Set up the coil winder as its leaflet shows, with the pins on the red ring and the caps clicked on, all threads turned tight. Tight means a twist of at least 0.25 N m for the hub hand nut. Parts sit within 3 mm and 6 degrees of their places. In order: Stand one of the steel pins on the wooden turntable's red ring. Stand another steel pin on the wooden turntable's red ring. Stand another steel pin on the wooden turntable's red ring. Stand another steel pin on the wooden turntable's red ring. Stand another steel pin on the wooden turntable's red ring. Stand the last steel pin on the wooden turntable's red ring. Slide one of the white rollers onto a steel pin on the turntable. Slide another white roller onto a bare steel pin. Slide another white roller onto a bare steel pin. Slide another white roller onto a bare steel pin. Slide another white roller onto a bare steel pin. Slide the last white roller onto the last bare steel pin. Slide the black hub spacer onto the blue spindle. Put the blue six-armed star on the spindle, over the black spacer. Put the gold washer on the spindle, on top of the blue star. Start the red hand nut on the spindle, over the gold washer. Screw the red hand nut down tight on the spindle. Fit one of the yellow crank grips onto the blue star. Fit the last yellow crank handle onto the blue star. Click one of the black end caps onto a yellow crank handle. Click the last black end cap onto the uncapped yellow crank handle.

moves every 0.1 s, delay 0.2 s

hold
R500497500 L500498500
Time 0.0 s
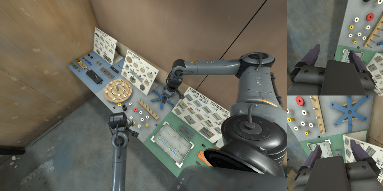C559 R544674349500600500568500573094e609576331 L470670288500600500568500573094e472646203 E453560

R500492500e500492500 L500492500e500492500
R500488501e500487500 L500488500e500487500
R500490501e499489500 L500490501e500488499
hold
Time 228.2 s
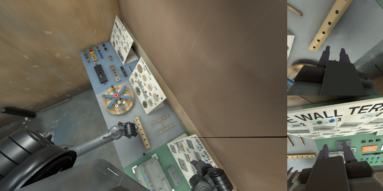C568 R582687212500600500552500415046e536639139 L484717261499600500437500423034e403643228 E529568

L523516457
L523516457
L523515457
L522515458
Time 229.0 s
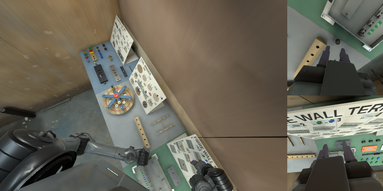C568 R582687212500600500552500415046e536639139 L503731224500600500437500423034e418649244 E529568

hold
hold
hold
hold
L500510500
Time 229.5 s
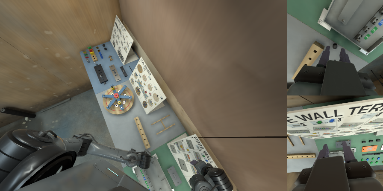C568 R582687212500600500552500415046e536639139 L505731222500600500437500423034e421649244 E529568

L500520500
L500521500
L499518501e504500493
L500511501e502500494
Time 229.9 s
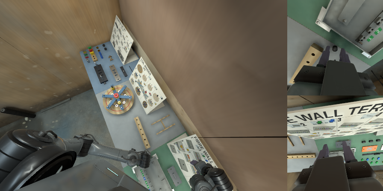C568 R582687212500600500552500415046e536639139 L505737222500600500437500423034e423650243 E529568

hold
L500500500
L499500500500500500466
hold
hold
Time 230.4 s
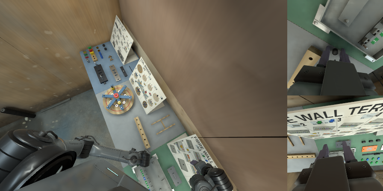C568 R582687212500600500552500415046e536639139 L505741222500600500437500423034e424650241 E529568

hold
hold
hold
hold
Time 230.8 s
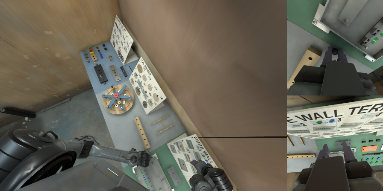C568 R582687212500600500552500415046e536639139 L505741222500600500437500423017e424650241 E529568

hold
L499491502
L497481506
L490479519
L483481533
